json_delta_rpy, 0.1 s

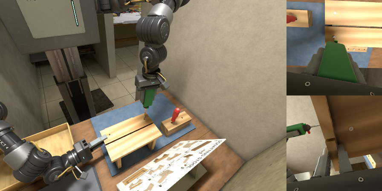R 521 -6 145, -7 100 0, 1 0 -100, 16. L 535 210 311, 1 0 -100, -27 -96 -1, 42. Base. Camera 850 -86 723, -56 48 -68, 58 81 9

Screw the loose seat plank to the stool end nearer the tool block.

{"right": {"position": {"x": 0.9, "y": 1.2, "z": -1.0}, "grip": 0.01}, "left": {"grip": 0.29}}
